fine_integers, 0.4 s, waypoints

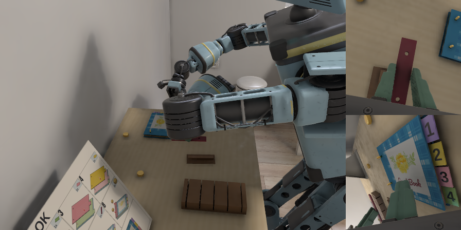R 520 -163 843, 12 81 -57, -8 -57 -82, 0. L 408 40 880, 49 6 -87, 11 -99 0, 25. Base. Camera 270 978 1537, 17 -84 -52, -98 -19 -2
51963,-16304,84299,-21739,1538,-844,0,40798,4025,88008,-30015,-1712,-7904,2477,0,0,0

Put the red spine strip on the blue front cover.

51978,-16318,84306,-21738,1539,-843,0,51520,-2285,87504,-30231,-606,-8050,42,8,4,0
